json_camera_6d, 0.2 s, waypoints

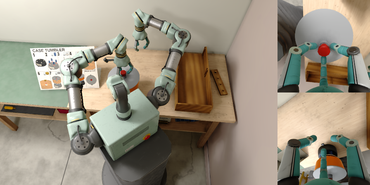R 8 -311 1436, 2 56 83, 48 72 -50, 44, tips 0 -30 147, 26 15 147, -26 15 146. L -95 -124 1288, 1 56 83, -57 -67 47, 43, tips 0 29 146, 25 -14 146, -26 -15 146. Base. Camera 1238, -2 -56 -83
{"right": {"position": [0.008, -0.311, 1.436], "rotation": [0.879, -0.403, 0.255, 0.477, 0.725, -0.497], "gripper": 0.044, "thumb": [0.000, -0.030, 0.147], "index": [0.026, 0.015, 0.147], "middle": [-0.026, 0.015, 0.146]}, "left": {"position": [-0.095, -0.124, 1.288], "rotation": [-0.822, 0.477, -0.311, -0.570, -0.674, 0.471], "gripper": 0.043, "thumb": [0.000, 0.029, 0.146], "index": [0.025, -0.014, 0.146], "middle": [-0.026, -0.015, 0.146]}, "base": [0.000, 0.000, 0.000]}

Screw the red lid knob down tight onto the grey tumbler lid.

{"right": {"position": [0.008, -0.311, 1.436], "rotation": [0.879, -0.404, 0.254, 0.477, 0.724, -0.498], "gripper": 0.045, "thumb": [0.000, -0.030, 0.147], "index": [0.026, 0.015, 0.147], "middle": [-0.027, 0.015, 0.146]}, "left": {"position": [-0.095, -0.124, 1.288], "rotation": [-0.347, 0.780, -0.521, -0.938, -0.281, 0.204], "gripper": 0.043, "thumb": [0.000, 0.029, 0.146], "index": [0.025, -0.015, 0.146], "middle": [-0.026, -0.015, 0.146]}, "base": [0.000, 0.000, 0.000]}
